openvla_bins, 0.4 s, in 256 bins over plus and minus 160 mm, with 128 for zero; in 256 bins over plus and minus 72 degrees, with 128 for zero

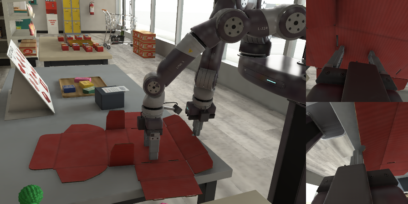R 162 109 1022, -6 84 54, -98 5 -19, 0. L -8 155 906, -5 94 34, -21 -34 92, 76. Base. Camera 472, 4 -94 -34

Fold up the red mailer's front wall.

121 122 124 127 128 128 0 128 128 128 128 128 128 207 128 128 128
